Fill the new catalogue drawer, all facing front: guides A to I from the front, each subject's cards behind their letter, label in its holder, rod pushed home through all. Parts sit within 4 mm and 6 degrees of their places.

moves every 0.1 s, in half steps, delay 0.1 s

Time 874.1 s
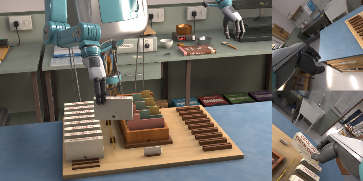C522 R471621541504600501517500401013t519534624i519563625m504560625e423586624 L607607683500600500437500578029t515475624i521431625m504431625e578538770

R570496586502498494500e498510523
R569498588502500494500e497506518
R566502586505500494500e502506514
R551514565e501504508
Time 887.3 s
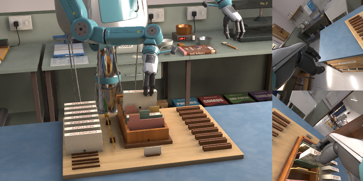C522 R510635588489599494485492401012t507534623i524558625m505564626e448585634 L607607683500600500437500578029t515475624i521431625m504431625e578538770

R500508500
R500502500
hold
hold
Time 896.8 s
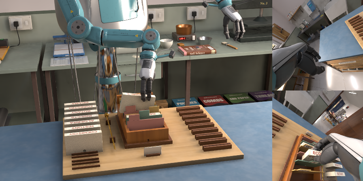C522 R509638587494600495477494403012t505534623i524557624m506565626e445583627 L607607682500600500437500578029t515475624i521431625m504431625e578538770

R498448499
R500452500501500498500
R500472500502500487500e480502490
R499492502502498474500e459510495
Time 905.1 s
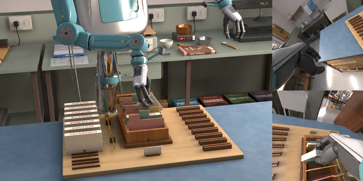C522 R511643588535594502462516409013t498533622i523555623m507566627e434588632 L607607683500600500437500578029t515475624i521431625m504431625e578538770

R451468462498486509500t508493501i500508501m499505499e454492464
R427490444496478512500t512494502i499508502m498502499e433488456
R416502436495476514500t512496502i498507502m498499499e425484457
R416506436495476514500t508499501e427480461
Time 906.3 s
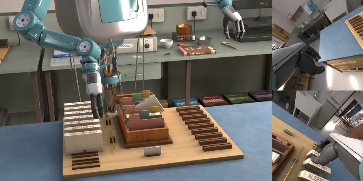C522 R467640555509600503503502400025t514527624i521566625m504567626e397575613 L607607683500600500437500578029t515475624i521431625m504431625e578538770

R446540458497484508500
R473564480499492504500
R494564495
R500548500
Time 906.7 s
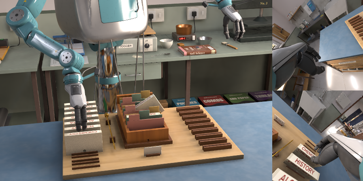C522 R452648544500600501517501401025t515527624i521566625m504567626e395571610 L607607683500600500437500578029t515475624i521431625m504431625e578538770

R502524501
hold
hold
R500500500
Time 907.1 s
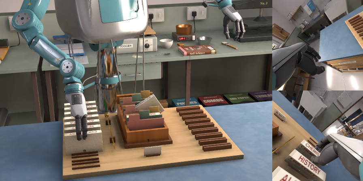C522 R452654544500600501517501401025t515527624i521566625m504567626e398574611 L607607683500600500437500578029t515475624i521431625m504431625e578538770

Rt500502500i500499500m500497499
Rt500504500i500496500m500494499
Rm500495500
Rt500504500i500496500m500496500
Rt500499500i500496500m500501500
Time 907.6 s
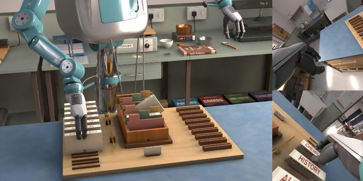C522 R452654544500600501517501401018t515530624i521563625m504563625e398574611 L607607683500600500437500578029t515475624i521431625m504431625e578538770

Rt500501500i499500500m500499500
Rt501514495i499493497m500495498
Rt503529489i499484494m501490496
Rt504536483i499478490m501487494
Rt504534484i499478490
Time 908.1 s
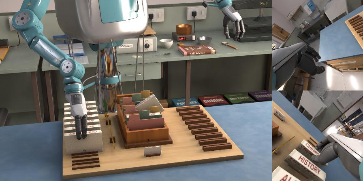C522 R452654544500600501517501401015t515532624i521562625m504562625e398574611 L607607683500600500437500578029t515475624i521431625m504431625e578538770

Ri499477490m500486494
hold
hold
Rt506534484
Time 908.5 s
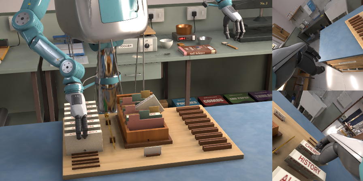C522 R452654544500600501517501401013t515533624i523561625m504562625e398574611 L607607683500600500437500578029t515475624i521431625m504431625e578538770

Rm501487494
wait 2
Rt504534483
Rt503534483
hold
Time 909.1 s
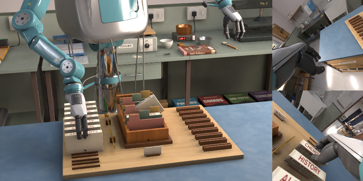C522 R452654544500600501517501401013t517532624i524561625m505562625e398574611 L607607683500600500437500578029t515475624i521431625m504431625e578538770

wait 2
R500472500
R500442500
R504416501
R512404504
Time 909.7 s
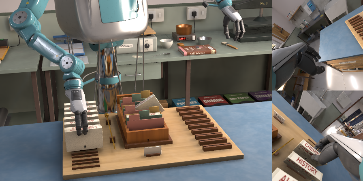C522 R452648544500600500517500401013t516532624i524561625m505562625e395572611 L607607682500600500437500578029t515475624i521431625m504431625e578538770

R527398507e481464479
R541406515e497472478
R554428537
R561452559501500498500
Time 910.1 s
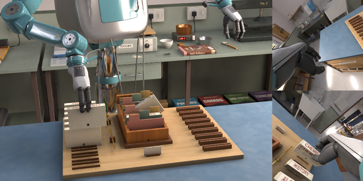C522 R457628546500600500517500401013t516533624i524561625m505562625e391565607 L607607683500600500437500578029t515475624i521431625m504431625e578538770

R563472576502500497500
R560488584502500497500
R560494587502500497500
R563496586502500497500
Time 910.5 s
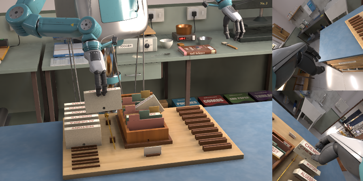C522 R470621561502600501517501401013t516533624i524561625m505562625e395569608 L607607683500600500437500578029t515475624i521431625m504431625e578538770

R563496586502500497500e541530515
R560496587502500497500
R559494585502500497500
R560496587502500497500
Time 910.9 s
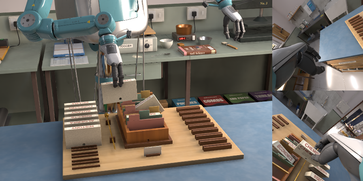C522 R482621577504600502517501401013t516533624i524561625m505562625e404576612 L607607683500600500437500578029t515475624i521431625m504431625e578538770

R560498584502500497500
R555502577e553524526
R539516556501500498500e537516520
R522526531
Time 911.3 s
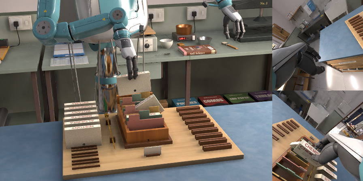C522 R496620597506600503517502401013t516532624i524560625m505562625e416583618 L607607683500600500437500578029t515475624i521431625m504431625e578538770

R508522513503498500500
hold
hold
hold
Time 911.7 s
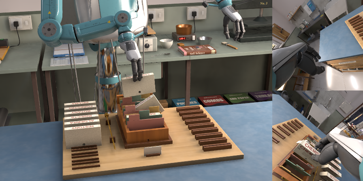C522 R499624601507600505517503402013t516532624i524560625m505562625e418584620 L607607682500600500437500578029t515475624i521431625m504431625e578538770

R498500499496506502500
R498502499492510504500
R500502500495508504500
hold
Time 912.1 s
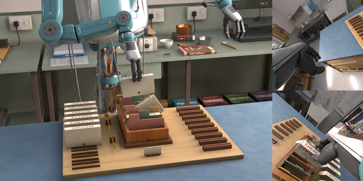C522 R498624601505600502514501401013t516532624i524560625m505562625e419585621 L607607683500600500437500578029t515475624i521431625m504431625e578538770

R498508499
R498518499
R500526500
R502528501
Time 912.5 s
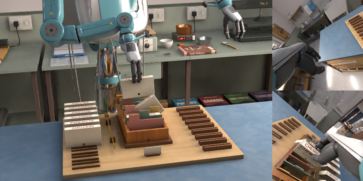C522 R498627601504600501512500401013t516532624i524560625m505562625e420585622 L607607683500600500437500578029t515475624i521431625m504431625e578538770

R500530500
R499532502
R499530502
R500526500
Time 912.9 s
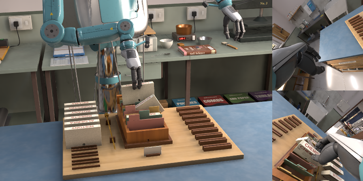C522 R498633601504600501512500401013t516532624i524560625m505562625e419586624 L607607683500600500437500578029t515475624i521431625m504431625e578538770

R500518500
R502510501
hold
hold
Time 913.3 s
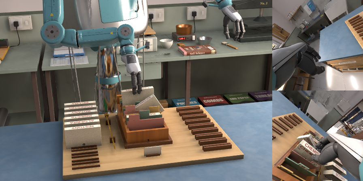C522 R498637601504600501512500401013t516532624i524560625m505562625e419587625 L607607683500600500437500578029t515475624i521431625m504431625e578538770

hold
R497506500500500497500
R496512499500498497500
R493514500
R494514498
